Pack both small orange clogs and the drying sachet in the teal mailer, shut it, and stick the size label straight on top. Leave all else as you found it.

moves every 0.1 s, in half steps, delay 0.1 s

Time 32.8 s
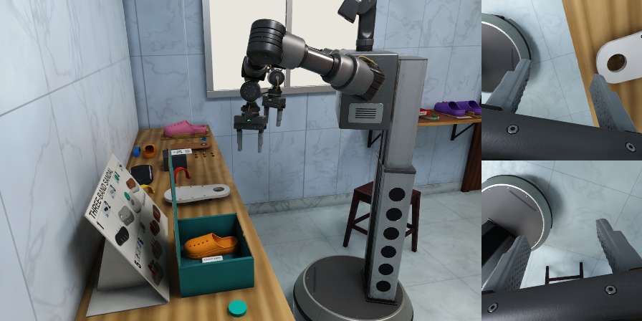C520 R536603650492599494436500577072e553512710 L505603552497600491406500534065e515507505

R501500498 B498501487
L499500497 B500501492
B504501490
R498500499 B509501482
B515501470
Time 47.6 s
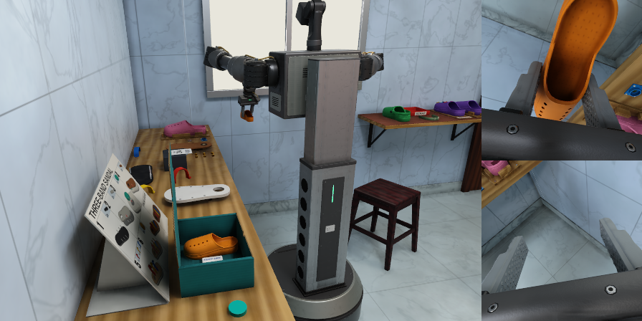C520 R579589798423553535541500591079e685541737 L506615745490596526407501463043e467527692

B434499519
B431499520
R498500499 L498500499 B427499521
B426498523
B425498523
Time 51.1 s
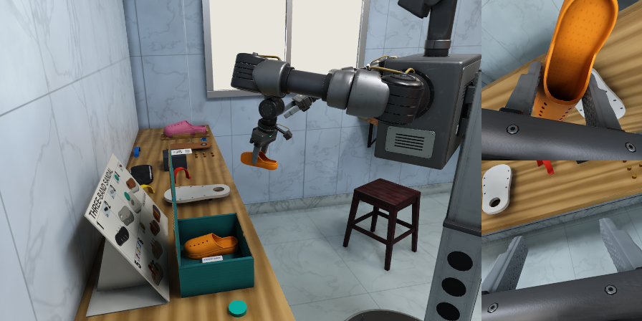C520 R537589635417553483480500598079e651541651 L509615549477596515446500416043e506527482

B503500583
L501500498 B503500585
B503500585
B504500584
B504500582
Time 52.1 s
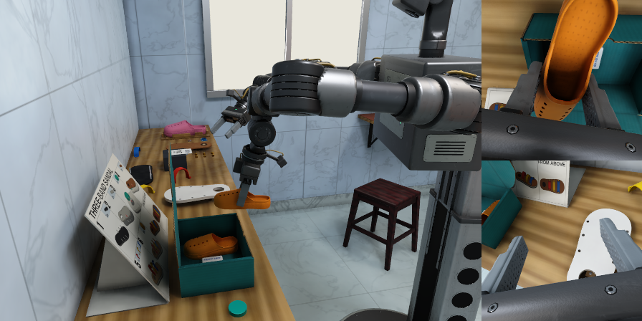C520 R473589553440553440429500571079e562541630 L498615466472596500501500400043e531527409

B502500549
R502500505 L500498504 B502500542
R503498503 B502500533
B501500523
B501500514
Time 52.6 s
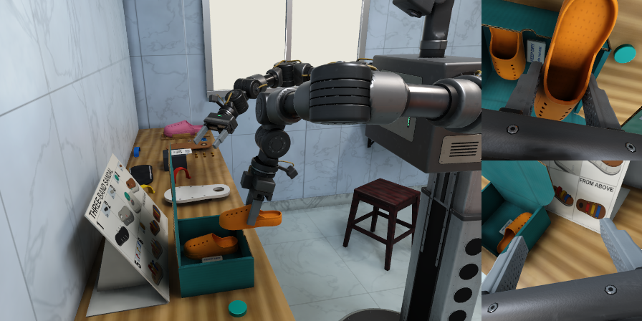C520 R466589526450553432419500559079e543541617 L503615444473596496517500401043e544527394

R502500505 L500498504
hold
L499500502
hold
hold
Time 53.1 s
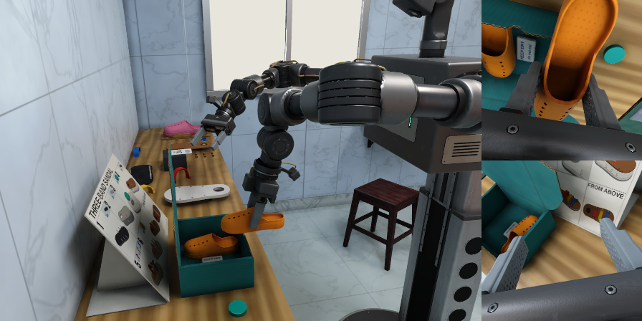C520 R465589524451553431418500558079e542541617 L503615442473596495519500402043e544527394

hold
hold
hold
L487502514e494494517
L474506528e488486541
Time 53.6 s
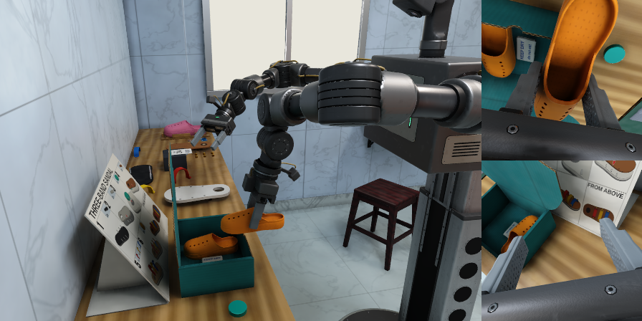C520 R465589524451553431418500558079e542541617 L503615442473596495519500402043e544527395

L458508543500502500500e482492558
L451510550e481500564
L455508545e484506559
L467506533e489508543
L484502517e494506522
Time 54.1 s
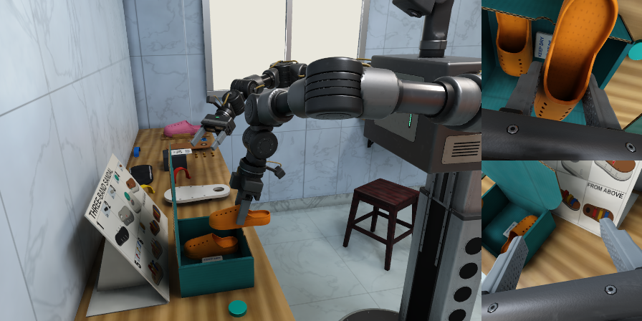C520 R465589524451553431418500558079e542541617 L493617452473596495518500402043e540527408

Le497506505
hold
hold
hold
hold
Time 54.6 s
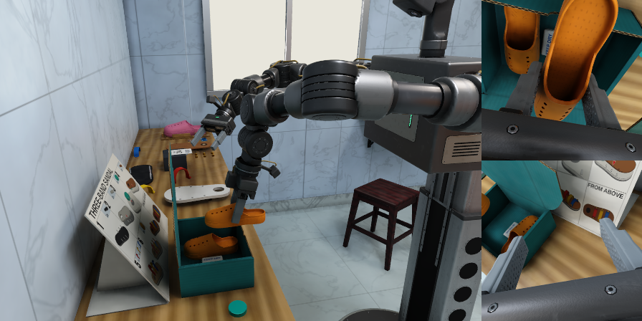C520 R465589524451553431418500558079e542541617 L492618453473596495518500402043e540528409

L482504483
L461508465
L438518443500498500500
L430528437
L446552451
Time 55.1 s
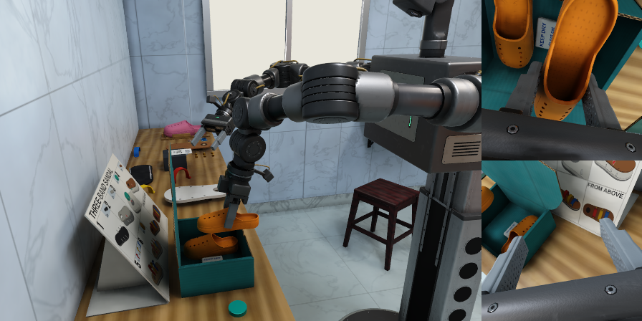C520 R465589524451553431418500558079e542541617 L484620446473596495519500402043e540531408

L471574473
L490590493499498502500
L498592499
L502586501
L500576500
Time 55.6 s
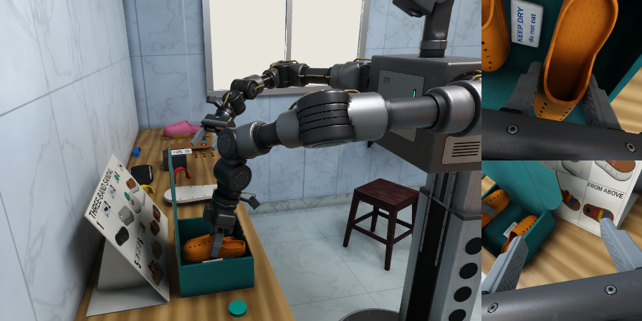C520 R465589524451553431418500558079e542541617 L478639441473596494520500402043e539546411

L500560500
L500544500500502500522
L500522500
hold
L502500501
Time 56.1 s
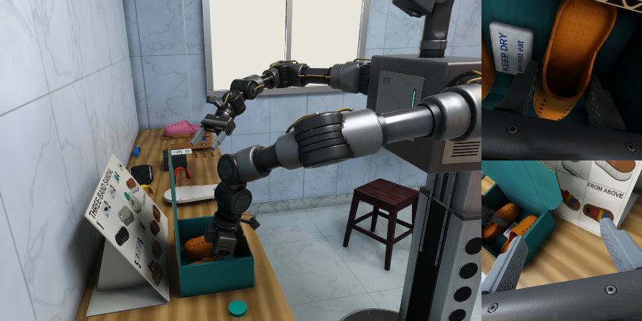C520 R465589524451553431418500558079e542541617 L478650441473596495519500402063e539553413

hold
hold
hold
R490504473 L500474500
R479508446 L500444500e500454487
R466512412 L498412499e496432485
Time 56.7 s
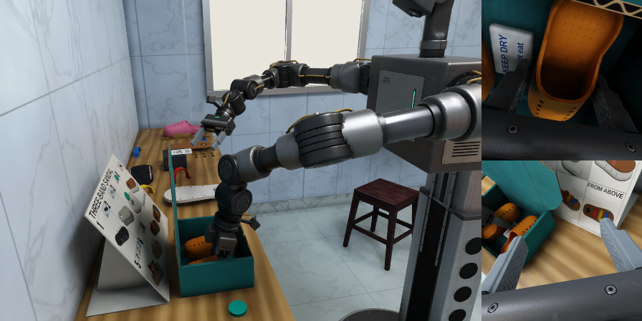C520 R464590521451553431418500558079e539542613 L478648441473596495519500402065e539549412

R460514400 L502398496501498498514e499422482
R465514409 L510398493504490495500
R473508430 L516406490509480491500
R485504465 L524438487510470487500
L526464486514466484500
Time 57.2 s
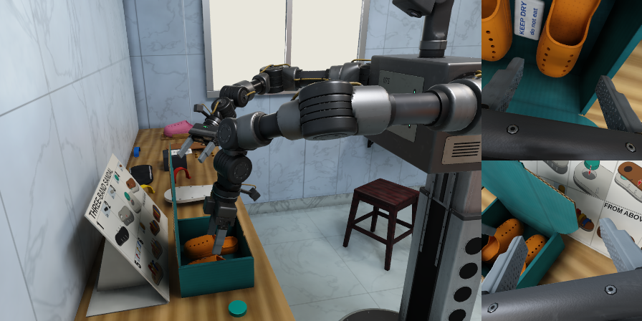C520 R456593501451553431418500557079e529544596 L480625440477597496527503404079e540534406

L528482482515462483500
L529484480515462483500
R501500498 L528484482515462483500
L528482482514464484500
L527482484514464484500e510494469
